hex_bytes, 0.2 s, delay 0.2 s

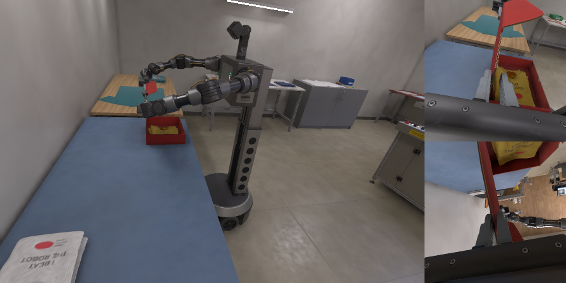R -428 452 1551, 24 35 -91, 96 5 27, 8. L -321 452 1177, -27 34 90, 96 5 27, 16. Base. Camera 714, 6 46 88, 99 -12 0

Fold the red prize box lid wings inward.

8037FC7F8800800800FF280A7E18037F480C7EDFF9800800800
